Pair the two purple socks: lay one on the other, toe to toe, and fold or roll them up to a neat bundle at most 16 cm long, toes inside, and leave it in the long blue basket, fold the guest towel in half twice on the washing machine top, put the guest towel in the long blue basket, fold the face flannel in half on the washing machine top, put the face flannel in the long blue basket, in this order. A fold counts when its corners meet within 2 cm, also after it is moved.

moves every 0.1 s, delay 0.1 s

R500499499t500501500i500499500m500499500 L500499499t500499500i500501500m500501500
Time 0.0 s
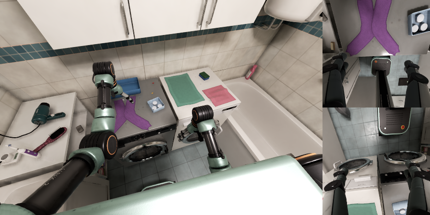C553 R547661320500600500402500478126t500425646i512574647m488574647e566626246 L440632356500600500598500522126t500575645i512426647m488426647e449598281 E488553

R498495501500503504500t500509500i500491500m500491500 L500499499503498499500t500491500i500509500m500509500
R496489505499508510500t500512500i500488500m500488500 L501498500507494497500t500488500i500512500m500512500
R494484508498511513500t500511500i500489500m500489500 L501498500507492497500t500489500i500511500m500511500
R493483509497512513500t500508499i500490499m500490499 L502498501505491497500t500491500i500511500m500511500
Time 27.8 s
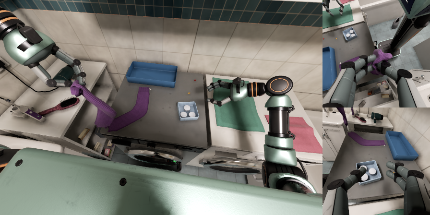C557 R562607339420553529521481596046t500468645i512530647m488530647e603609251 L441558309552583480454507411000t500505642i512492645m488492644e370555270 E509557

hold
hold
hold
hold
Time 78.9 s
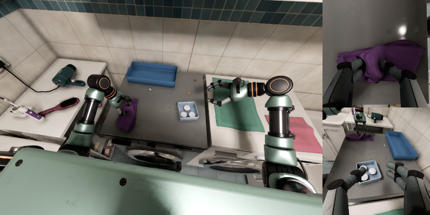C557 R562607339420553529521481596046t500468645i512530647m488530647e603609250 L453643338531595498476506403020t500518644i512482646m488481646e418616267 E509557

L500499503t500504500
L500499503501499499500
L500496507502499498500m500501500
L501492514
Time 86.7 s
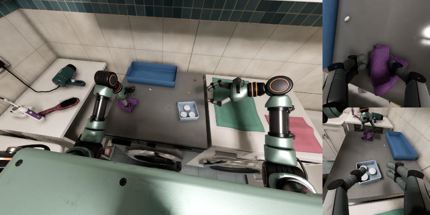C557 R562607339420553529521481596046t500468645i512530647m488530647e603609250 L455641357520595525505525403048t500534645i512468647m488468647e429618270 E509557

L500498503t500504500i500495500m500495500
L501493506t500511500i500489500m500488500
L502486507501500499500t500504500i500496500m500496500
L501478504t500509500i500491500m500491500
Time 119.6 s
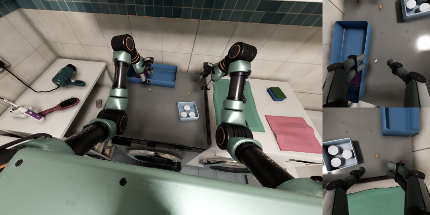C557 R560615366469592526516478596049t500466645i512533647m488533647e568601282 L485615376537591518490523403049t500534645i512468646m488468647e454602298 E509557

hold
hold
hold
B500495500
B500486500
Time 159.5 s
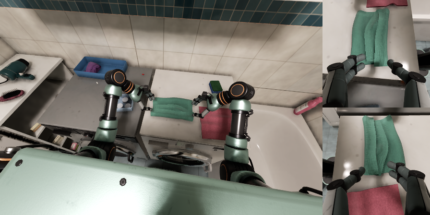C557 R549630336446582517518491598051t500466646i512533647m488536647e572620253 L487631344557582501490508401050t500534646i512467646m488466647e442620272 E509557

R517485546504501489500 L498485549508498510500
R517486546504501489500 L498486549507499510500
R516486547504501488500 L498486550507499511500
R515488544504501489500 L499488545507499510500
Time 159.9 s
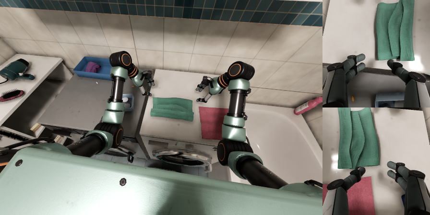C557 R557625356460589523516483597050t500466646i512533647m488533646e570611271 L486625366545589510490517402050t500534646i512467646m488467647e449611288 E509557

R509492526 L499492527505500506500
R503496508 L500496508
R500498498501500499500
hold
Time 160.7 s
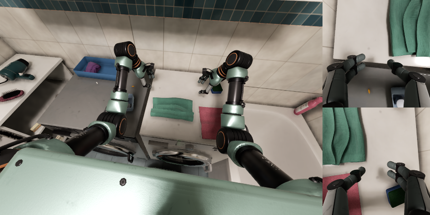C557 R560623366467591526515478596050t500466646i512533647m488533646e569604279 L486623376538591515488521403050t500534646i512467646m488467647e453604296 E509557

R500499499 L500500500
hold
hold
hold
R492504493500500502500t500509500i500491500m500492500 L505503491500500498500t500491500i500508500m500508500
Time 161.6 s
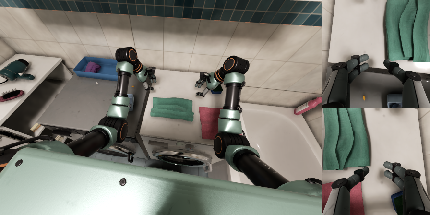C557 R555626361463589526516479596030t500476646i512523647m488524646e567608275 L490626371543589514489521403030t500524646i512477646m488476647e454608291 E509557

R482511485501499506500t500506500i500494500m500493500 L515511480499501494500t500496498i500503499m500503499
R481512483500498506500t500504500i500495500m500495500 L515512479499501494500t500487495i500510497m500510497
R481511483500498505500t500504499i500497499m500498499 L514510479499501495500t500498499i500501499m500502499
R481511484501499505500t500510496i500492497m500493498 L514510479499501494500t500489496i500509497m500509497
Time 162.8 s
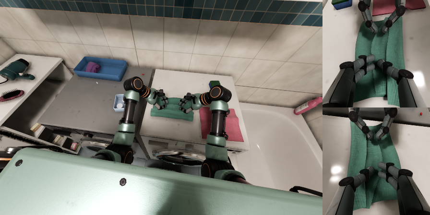C557 R532642344442578525516480597006t500488646i512511647m488511646e555620254 L508642348565576508490519402005t500512645i512489646m488489646e460620267 E509557

R500512499499500500500t500497500i500503500m500503500 L500513500t500503500i500497500m500497500
R500508501498500500500t500496500 L500507501499500501500
R501503502496500500500t500495500i500504500m500505501 L500502503497500502500t500505500i500496500m500495501
R502502504495499501500t500492500i500504500m500508501 L500502505496500502500t500507501i500496500m500492502
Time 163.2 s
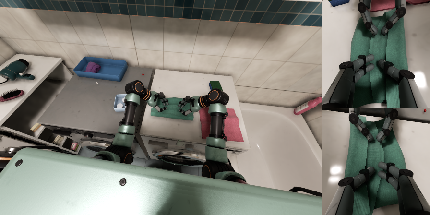C557 R532646344442577525516481597008t500487645i512513647m488511645e555620253 L508646348565576507489518402008t500513645i512487647m488489645e459620267 E509557

R502502506496499501500t500491501i500504500m500509502 L500502506496500502500t500508501i500496500m500490502
R502502507497500500500t500489501i500505500m500513502 L500502507497500502500t500510501i500495500m500487502
R501502508497500500500t500489501i500504500m500515503 L501501508497500502500t500509501m500486503
R501502508497500500500t500488501i500505500m500519503 L501501508t500511501i500495500m500483503
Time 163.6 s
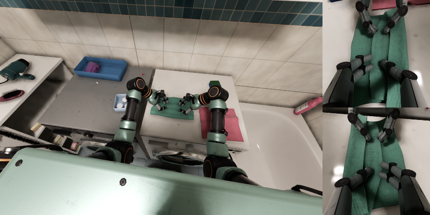C557 R533646346441578520515487598016t500481645i512518647m488512644e557618258 L509646350563578503489513402017t500519645i512482647m488487645e460618272 E509557

R502501509497500500500t500489500i500505500m500515501 L501501509498501501500t500510500i500496500m500483502
R502501509497500500500t500490500i500505500m500514501 L501501509498501501500t500510500i500495500m500485500
R502500509497499500500t500490500i500507500m500513500 L501500510498500501500t500509500i500494500m500486500
R502500510497499500500i500505500 L501500510497500500500t500507500i500494500m500489500
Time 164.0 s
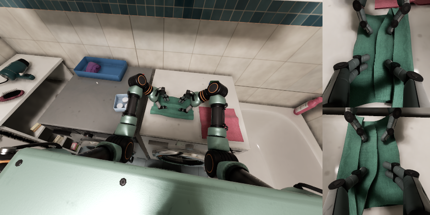C557 R533646350440579516515491598039t500469645i512523647m488529647e559616263 L509647354562578500488510401038t500530645i512477647m488471647e460616277 E509557

R502500511497500500500t500493500i500506500m500511500 L501500511497500500500t500507500i500493500m500489500
R502500512t500496500i500498500m500505500 L501500512497500501500m500492500
R502500511498500500500t500501500i500495499m500501500 L501499512498500501500t500507500i500494500m500490500
R502500511498500500500t500503501i500505500m500497500 L501499512498500501500
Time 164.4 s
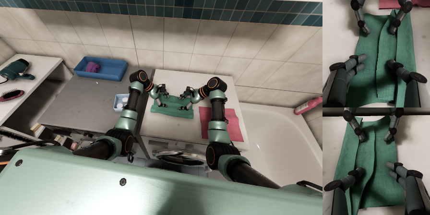C557 R534646354440579513515495599053t500462645i512529647m488537646e560613269 L510646358562579496488505401050t500535645i512470647m488466646e460613283 E509557

R502499511498500500500t500501501i500500499m500500501 L501499512t500508500i500495500m500488500
R502500511i500503500m500501500 L501500512499500500500i500496500
R502500511t500498500i500505500m500503500 L501500511t500509500i500494500m500487500
R502500512t500497500i500510500m500505500 L501500511
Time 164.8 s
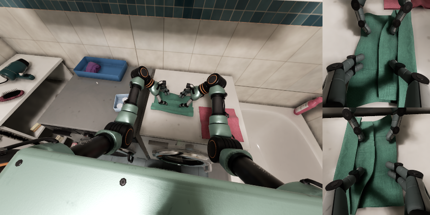C557 R534646359439579510514498599051t500463646i512528646m488534646e562609274 L510646363561579494487503401059t500540645i512465647m488462646e460609288 E509557

R502500512t500498500m500504501 L502500511t500510500i500494500m500485500
R502500511t500494500i500510500m500509501 L502500512
R502500511500500500500t500496500i500505500 L501499511500500500500t500507500i500494500m500498500
R502500510t500491499i500507500m500514500 L501499510t500503501i500496500m500505501
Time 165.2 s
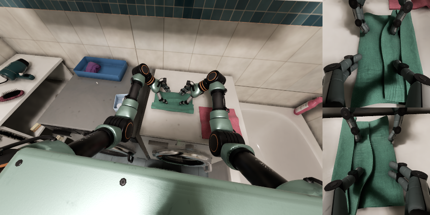C557 R535646364440579510514498599059t500461646i512538646m488535646e563605278 L511646368561579494487502401078t500550645i512459647m488449646e460605293 E509557

R502500510t500493500i500503500m500513500 L502499510i500502500m500502501
R501500510t500488500i500506501m500518500 L502499510t500497501i500502500
R501500510501500499500t500492500i500503500m500514500 L501499509t500498500i500497500m500499500
R502501509502500499500t500489499i500507500m500517499 L501500508501500500500i500492500
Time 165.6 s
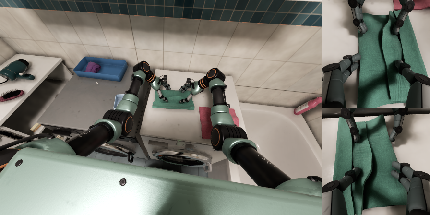C557 R536646368439579510514498599073t500453645i512543647m488544646e564601283 L512646373561579494487502401081t500553646i512458647m488450647e460601298 E509557

R502501508502500500500t500497500m500513499 L501501507502500500500t500502500i500490500m500498500
R502500507502500500500t500498500i500507500m500513498 L501500507503500500500t500503500i500492500m500497500
R501500507m500511499 L500501506t500504500
R501501506501500500500t500498501i500505500m500510499 L500501505502500500500t500506500i500495500m500496500
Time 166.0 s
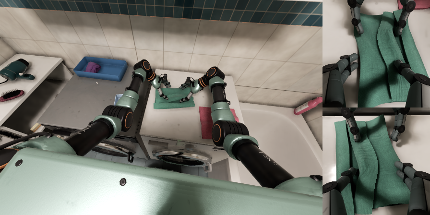C557 R536647372440579512514495599091t500445645i512550647m488557646e564599285 L512646376562579495487504401086t500552646i512449647m488449647e460598301 E509557

R501500505502500500500t500498500i500504500 L500501505i500497500
R501500504t500496500i500505500m500508499 L500502504502500500500t500507500i500495500m500494500
R500500503i500504500m500504499 L500501503t500505500m500496500
Rt500497500m500496501 L500501501
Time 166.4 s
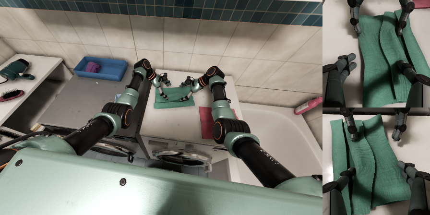C557 R537647375440579514514493599100t500443645i512555647m488566645e565597287 L512647379562579497487505401098t500560645i512445647m488445647e460596303 E509557

Rm500492501
Rm500491502
Rm500494501
R500499499t500503501i500498500m500497501 Lt500499500
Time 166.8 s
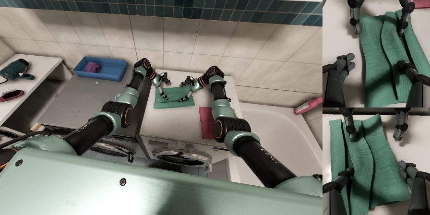C557 R537647375440579514514493599102t500440645i512558647m488561646e565596288 L512646379562579497488506401103t500563645i512442647m488442647e460595303 E509557

Rt500508501i500495500m500495501 Lt500498500
Rt500512501i500491501m500492501
Lt500497500
Rt500505500i500496500m500496500
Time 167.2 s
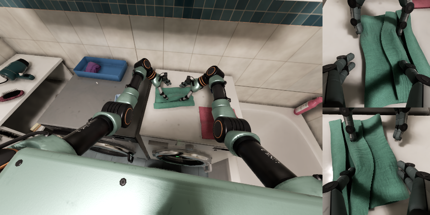C557 R537647375440579514514493599092t500446646i512554647m488556647e565596288 L512647379562579497488506401103t500563645i512442647m488442647e460595303 E509557

Rt500501500 Lt500496501
hold
Lt500496501
Lt500496501
R499498498501500499500 Lt500496501
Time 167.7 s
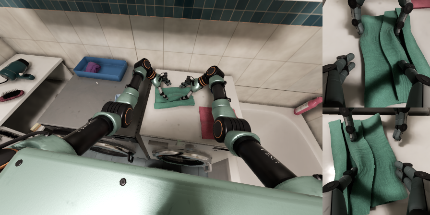C557 R537647375440579514514493599084t500450646i512549647m488553647e565596288 L512647379562579497487506401101t500561645i512442647m488442647e460595303 E509557

R498496491506497499500t500498500i500502500 Lt500495501
R496494484511494499500t500498499
R497495479512496499500t500497499i500503499
R498495478510499499500t500500499i500499499m500497499 Lt500495501
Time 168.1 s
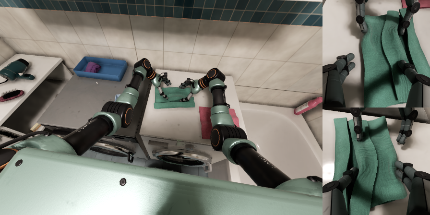C557 R536646371440578520509482598086t500448646i512551647m488553647e564602282 L512647379562579496487505401100t500560645i512442647m488442647e460595303 E509557

R499497477508499499500t500506500i500496500m500497500
R499498478507499499500t500517499i500488500m500489500
R499499480504500500500t500527497i500479499m500481499
R499500480t500530494i500476497m500477498
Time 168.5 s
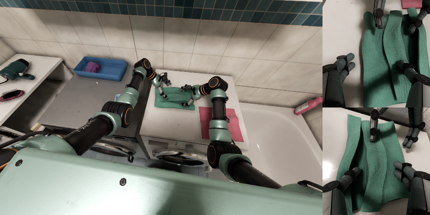C557 R536645362441576528508471595070t500458645i512545647m488547647e561613269 L512647379562579496487505401099t500559645i512442647m488442647e460595303 E509557

R499500480t500528492i500474495m500475495
R499500480t500485502i500508501m500506500
R499501480t500476505i500516503
R499501480t500484505i500509503m500507503
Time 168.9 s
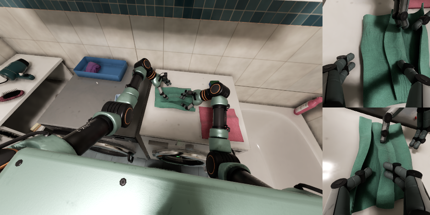C557 R535645354441576529508470595036t500475643i512528645m488530645e560617261 L512647379562579496487505401099t500559645i512442647m488442647e460595303 E509557

R499500480t500492501i500506500m500505501
R499500482 Lt500497501
R499500489
R500500496i500502500
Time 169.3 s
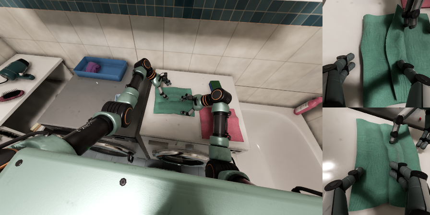C557 R535645346441576529508470595059t500461645i512538646m488538647e559620254 L512646379562579497487506401099t500559646i512442647m488442647e460595304 E509557

hold
hold
hold
Rt500499500
R500497499 L500499499
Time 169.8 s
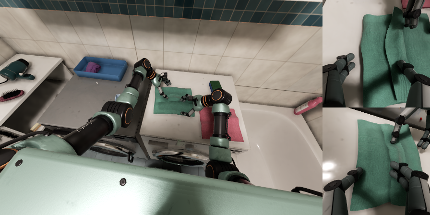C557 R535645346441575528508470595061t500461645i512539646m488539647e559620253 L512646380562579496487506401099t500559646i512442647m488442647e460595304 E509557

R500489499 L500490499t500497500
R500483500t500505500i500495500m500495500 L499483497t500494500i500504500m500504500
R503486499498500498500t500505500 L496485491501500501500t500489500i500511500m500511500
R505494497497501496500t500505500i500495500m500495500 L493493484501499502500
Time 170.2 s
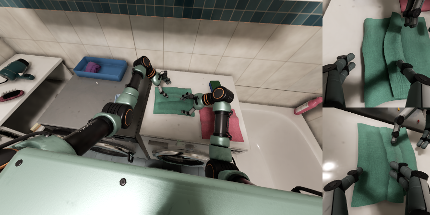C557 R535641346441576528508471595058t500462645i512537647m488537647e559620253 L512642379561579497487506401094t500555646i512444647m488444647e460596302 E509557

R506498497496501495500t500506499i500496499m500495499 L491498480501499502500t500493500i500511500m500511500
R507499497496501495500t500517496i500487497m500487497 L491498480501499502500t500496500i500511500m500511500
R507498498496501495500t500506499i500495499m500495499 L491498481501499503500t500496500i500511500m500511500
R507499498496501495500t500497501i500501501m500502501 L491499482500499503500t500495500i500511500m500512500
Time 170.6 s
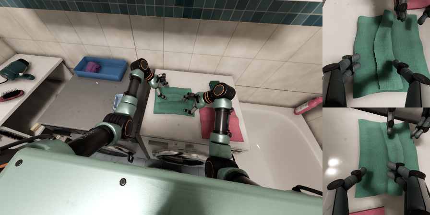C557 R539640345447581524508476597038t500473644i512528645m488528645e558619256 L508641371558581500489507401072t500547646i512458647m488458647e460604295 E509557

R507499497496501496500 L491499482500499503500t500493500i500505500m500505500
R507499497496501496500 L490498482501499503500t500492500i500505500m500505500
R507499497496501495500 L491498481501499502500t500500499i500502499m500502499
R506499498496501495500 L491498481500498502500t500492498i500509498m500509498
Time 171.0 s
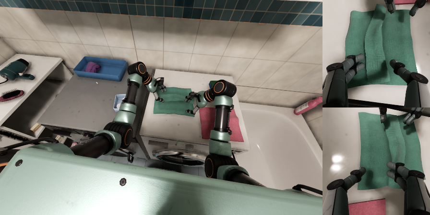C557 R542640344453586520508481598047t500467645i512532647m488532647e558618258 L504641364555584501490508401056t500539646i512465647m488466647e459610287 E509557

R506500497495501495500 L490498481500498503500t500496500i500502500m500501500
R507499497496501495500 L490499481500499503500t500490499i500506499m500506499
R507499498497501495500 L491499481500499503500t500481496i500512498m500512498
R507499498497501496500 L491498481501499503500t500499500i500498500m500498500
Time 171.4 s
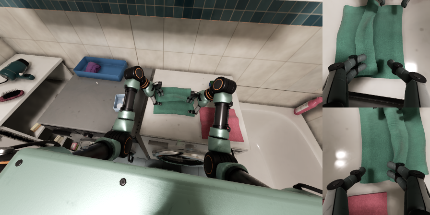C557 R545640343460590515508487599048t500467645i512532647m488532647e558617261 L500641356552586503493508401044t500532645i512471646m488471646e458614280 E509557

R507499497498501496500 L491498482501499503500
R506501497498501496500 L491501483500499502500t500510502
R505510498496501496500 L493510485500499502500t500505501
R503518499495500497500 L494518488
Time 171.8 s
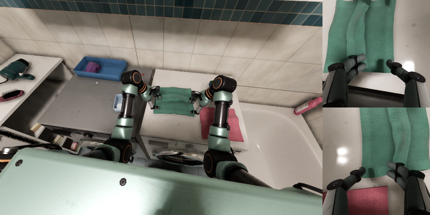C557 R548641343465593512509490599048t500467645i512532647m488532647e557616262 L496641349548587505494509401046t500532645i512469646m488469646e458618273 E509557

R502519499497499498500 L497519494
R501515499 L499515498
R500508499 L500508499
hold
